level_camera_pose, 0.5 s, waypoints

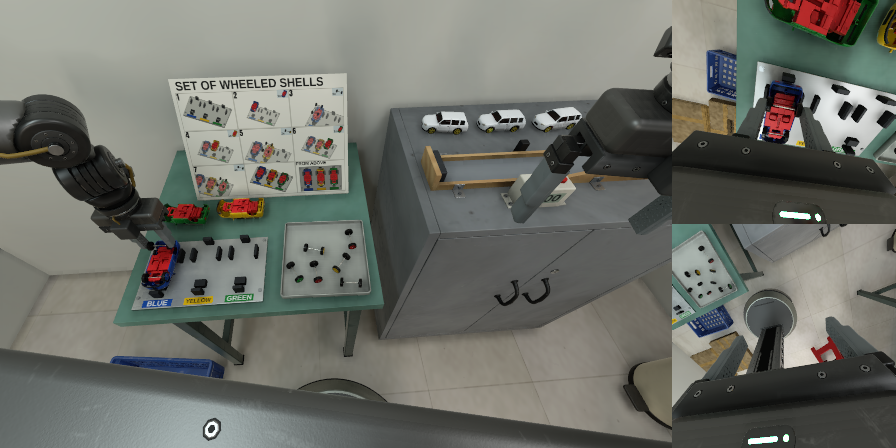R 254 236 180, 0 100 0, 99 0 -12, 110. L -396 541 339, 0 100 -1, 100 0 7, 48. Camera 619, 0 81 58, 100 0 0
R564559295500600500599500488110 L401635335500600499600500507048

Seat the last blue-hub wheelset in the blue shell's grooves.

R563559295 L401638335500600500600500506045
